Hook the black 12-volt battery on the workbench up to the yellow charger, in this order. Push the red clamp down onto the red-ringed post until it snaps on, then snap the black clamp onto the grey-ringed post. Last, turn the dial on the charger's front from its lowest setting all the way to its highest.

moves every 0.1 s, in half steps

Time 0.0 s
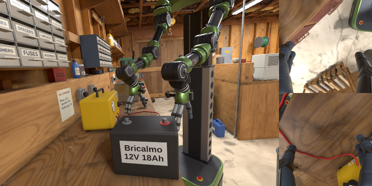C512 R488563447500600500431500428126t500425646i512574647m488574647e519478504 L542564389500600500569500572126t500575645i512426647m488426647e586478436

R503498504t500501500i500499500m500499500 L503498504
R504498502498502499500t500509500i500491500m500491500 L503498504500498500500
R504496500496502498500t500512500i500488500m500488500 L505496503503492499500
R505494494491506496500t500511499i500489499m500489499 L511496501506482496500
R508492488487510496500t500510499i500490499m500490499 L518496500512472495500
R511490483481516493500t500511500i500489500m500489500 L538510492512468499500
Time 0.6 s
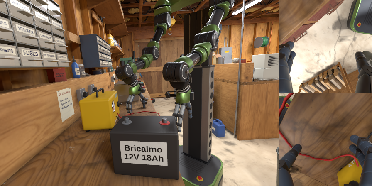C512 R489563446502600497429499430102t500440645i512559647m488559647e519480506 L543564389501600503564497577126t500575645i512426647m488426647e586475433

R515486478476518490500t500512500i500488500m500488500 L563530482510472507500
R519480476472520488500t500512500i500488500m500488500 L580550479504480515500
R522474478470520488500t500512500i500488500m500488500 L583560481497488519500
R524470478470522485500t500512500i500488500m500488500 L570554490492494516500
R525466481470522485500t500512500i500488500m500488500 L553538497490498511500
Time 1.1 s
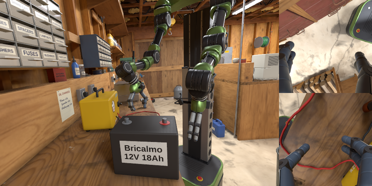C512 R493559440507597478420493441065t500458646i512541647m488541647e521486513 L556573385493600505553499585126t500575645i512426647m488426647e596481432

R524464483470520485500t500512500i500488500m500488500 L532522503491502504500
R525460486470520485500t500505500i500497500m500497500
R526456488469518482500t500516496i500488498m500488498
R528450489469518482500t500504499i500497499m500497499
R529448492469518482500t500514497i500488498m500488498
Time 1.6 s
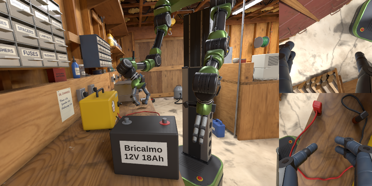C512 R498551436513590458412491454034t500475644i512527646m488527646e525492522 L559576385491600502553503584126t500575645i512426647m488426647e600485436

R530444495469518482500t500496502i500501501m500501501
R531444495468516484500
R530442497468516484500
R532442498468514484500
R530440499469516482500
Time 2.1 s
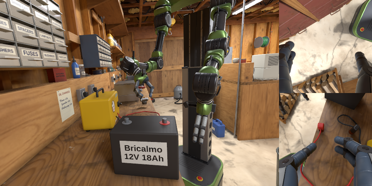C512 R504540434516577438406493467038t500472645i512527646m488527646e531498532 L560576385491600502553503584126t500575645i512426647m488426647e600485436

R531442500467514481500t500499500i500501500m500501500
R530442499466514483500
R530446499468514484500
R527452500471514486500
R522462500477510488500
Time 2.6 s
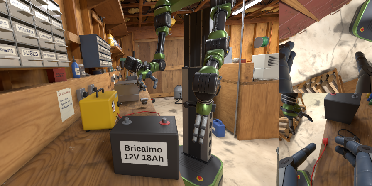C512 R509529433516560422403497477040t500471646i512528646m488528646e537501541 L560576385491600502553503584126t500575645i512426647m488426647e600485435

R515472501482508491500
R511482501
hold
hold
hold
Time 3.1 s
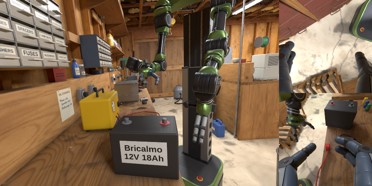C512 R511525433516553417402500481040t500471646i512528646m488528646e539502543 L560576385491600502553503584126t500575645i512426647m488426647e600485435

hold
hold
hold
R503498504 L503496504
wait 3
R501498503 L501498503
R501502503 L501502503
R501514503e496516498 L501514503e496512496
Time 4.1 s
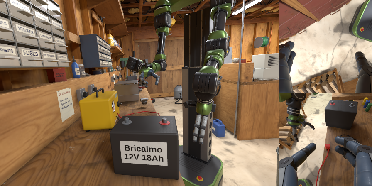C512 R511525433516553417402500481040t500471646i512528646m488528646e539502544 L560576385491600502553503584126t500575645i512426647m488426647e600485436

R501532503e496534498 L501532503e496530496
R501552503e498550499 L501552503e496544494
R501566503e498556499 L501566503e492546489
R501564503e498556499 L501564503e494548490
R501560503e498556499 L501558503e495550493
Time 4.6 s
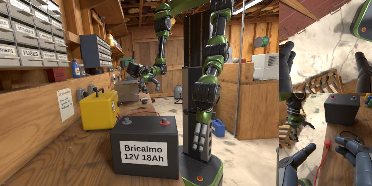C512 R511535433516553417402500481040t500471646i512528646m488528646e540511544 L560586385491600502553503584126t500575645i512426647m488426647e599493435

R501554503e497556496 L503554504e497552496
R501554503e497556496 L503552504e497552496
R501552503e497554496 L501552503e497552496
R501552503e497554496 L501552503e497552496
R501544503e497554496 L501544503e500556500
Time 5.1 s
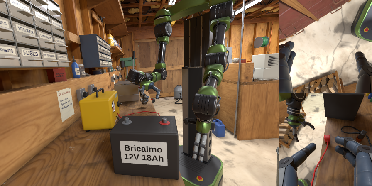C512 R511546433516553417402500481040t500471646i512528646m488528646e540522544 L560597386491600502553503584126t500575645i512426647m488426647e599504435

R501530503e497544496 L501528503e501548503
hold
hold
hold
hold
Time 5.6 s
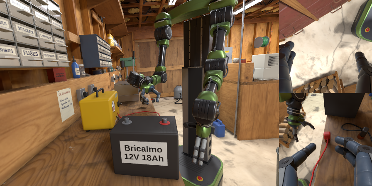C512 R511550433516553417402499481040t500471646i512528646m488528646e540527544 L560600386491600502553503584126t500575645i512426647m488426647e600510436

R502502501 L502502501
R500512500e497512496 L502512501e496508494
R500530500e497530496 L501530503e496526494
R501548503e497546496 L501548503e495540493
R501562503e498554499 L501560503e494546490
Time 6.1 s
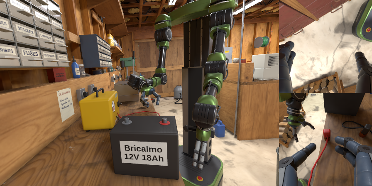C512 R511555433516553417402500481040t500471646i512528646m488528646e539531544 L560606386491600502553503584126t500575645i512426647m488426647e600513436

R501564503e498556499 L501562503e494546490
R501558503e498554499 L501558503e495548493
R501544503e497554496 L501544503e500554500
R501526503e497540496 L501526503e501542503
hold
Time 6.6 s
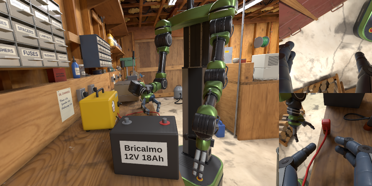C512 R511565433516553417402500481040t500471646i512528646m488528646e540541544 L560615386491600502553503584126t500575645i512426647m488426647e600524436

hold
hold
R503500499
R503502490
R504502475
R507506450499502497500
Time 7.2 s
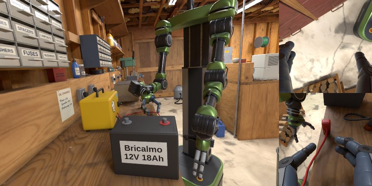C512 R512565432516553417402500481040t500471646i512528646m488528646e539542543 L560616386491600502553503584126t500575645i512426647m488426647e600525436

R510510427
R512512417498504499500
R513514419
R513514433500502500500
R511512447t500504500i500496500m500496500
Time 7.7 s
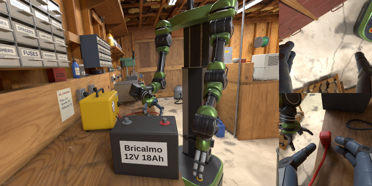C512 R514568417515553416402500483040t500471646i512528646m488528646e535539533 L560616386491600502553503584126t500575645i512426647m488426647e600525436

R509508464t500505500i500495500m500495500
R504506478t500505500
R504502488t500505500i500495500m500495500
Rt500505500i500495500m500495500
Rt500505500i500495500m500495500
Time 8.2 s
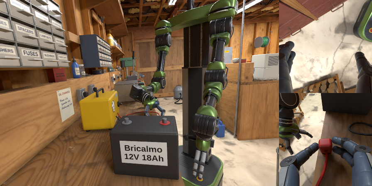C512 R515569411515553416402501483026t500478646i512521647m488521647e534537529 L560616386491600502553503584126t500575645i512426647m488426647e600525436

Rt500501500i500499500m500499500
Rt500512495i500491497m500491497
Rt500524489i500482493m500482493
Rt500532483i500475489m500475489
Rt500530484i500475489m500475489
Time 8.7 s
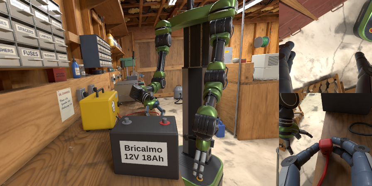C512 R515569411515553416402501483021t500482644i512520646m488520646e534537529 L560616386491600502553503584126t500575645i512426647m488426647e600525436

Ri500474489m500474489
R501492503
R500484500
R500468496
R500448487500502500500
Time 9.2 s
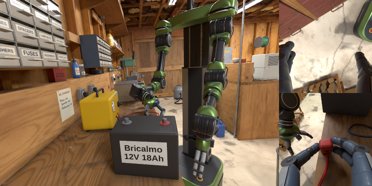C512 R515566411515553416401501483021t500482644i512520646m488520646e534537529 L560616386491600502553503584126t500575645i512426647m488426647e600525436

R497424470500508500500
R497404452500514500500
R495396433500522500500
R497394420500526500500
R496398409499532502500
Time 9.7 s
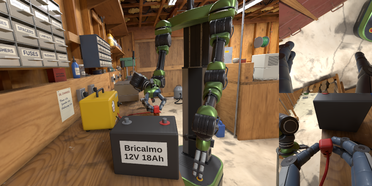C512 R513548399505553416400501495021t500482644i512520646m488520646e533534522 L560616386491600502553503584126t500575645i512426647m488426647e600525436

R495404402499534502500
R493412396499536502500
R493418392500538500500t500528486i500473488m500473488
R493426387498538499500
R493432383498538499500
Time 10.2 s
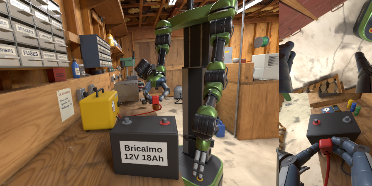C512 R511532377484554417402500519021t500482644i512520646m488520646e532526507 L560616386491600502553503584126t500575645i512426647m488426647e600525436

R492444377499534502500
R492454376499532502500
R495466384499526502500
R496476400500522500500
R497484425500514500500
